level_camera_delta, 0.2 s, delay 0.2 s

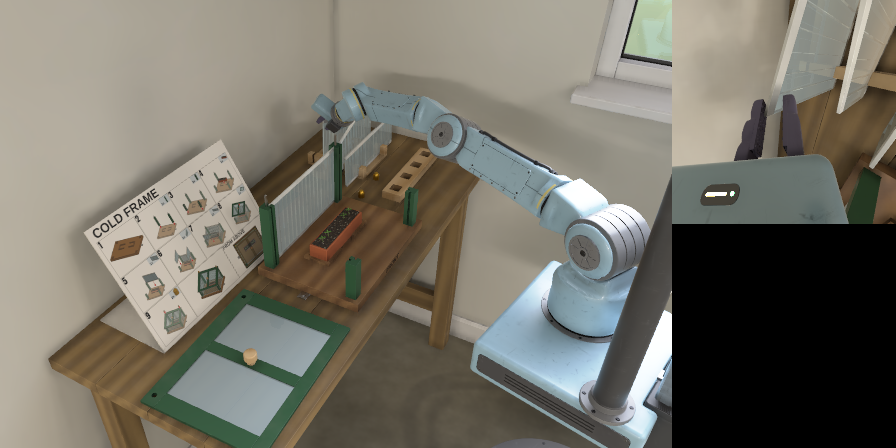R -33 859 1604, -44 66 61, 78 62 -11, 19. Base. Camera 1018, -1 60 80, 100 1 0

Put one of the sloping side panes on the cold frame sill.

R471499456491505492481 B500500500
